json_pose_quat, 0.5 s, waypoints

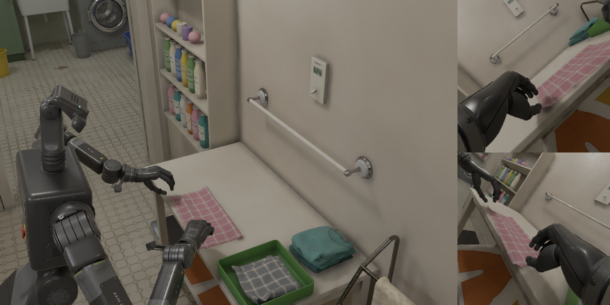R 435 -87 795, 40 45 -80, 57 57 60, 21, tips 15 30 124, 21 66 125, 4 66 125, -13 64 122, -27 65 110. L 438 230 791, 57 -19 -80, -75 28 -60, 20, tips 15 -30 124, 21 -65 125, 4 -66 125, -13 -66 122, -27 -67 109. Base. Camera 1 -1249 1841, 37 78 -50, 90 -44 -2
{"right": {"position": [0.435, -0.087, 0.795], "rotation": [0.106, 0.359, 0.878, 0.297], "gripper": 0.021, "thumb": [0.015, 0.030, 0.124], "index": [0.021, 0.066, 0.125], "middle": [0.004, 0.066, 0.125], "ring": [-0.013, 0.064, 0.122], "little": [-0.027, 0.065, 0.110]}, "left": {"position": [0.438, 0.230, 0.791], "rotation": [0.187, -0.542, 0.779, -0.253], "gripper": 0.020, "thumb": [0.015, -0.030, 0.124], "index": [0.021, -0.065, 0.125], "middle": [0.004, -0.066, 0.125], "ring": [-0.013, -0.066, 0.122], "little": [-0.027, -0.067, 0.109]}, "base": [0.000, 0.000, 0.000]}

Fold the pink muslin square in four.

{"right": {"position": [0.453, -0.076, 0.808], "rotation": [0.062, 0.292, 0.938, 0.177], "gripper": 0.011, "thumb": [0.015, 0.038, 0.123], "index": [0.021, 0.061, 0.125], "middle": [0.004, 0.062, 0.125], "ring": [-0.013, 0.060, 0.122], "little": [-0.027, 0.062, 0.110]}, "left": {"position": [0.470, 0.223, 0.807], "rotation": [0.121, -0.611, 0.768, -0.149], "gripper": 0.008, "thumb": [0.016, -0.041, 0.122], "index": [0.021, -0.059, 0.124], "middle": [0.004, -0.062, 0.124], "ring": [-0.013, -0.060, 0.122], "little": [-0.028, -0.063, 0.109]}}
